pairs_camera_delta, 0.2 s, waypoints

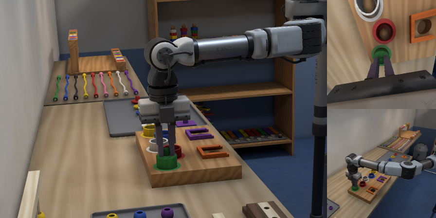R 6 95 1253, 5 97 25, 99 -9 14, 14. Base. Camera 481, -5 -97 -25

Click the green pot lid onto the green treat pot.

position x=-1 y=+0 z=-1 rotation rx=+0.3 ry=+0.5 rz=-0.2 grip=+19 | base forward=+0 left=+0 turn_left=+0.0
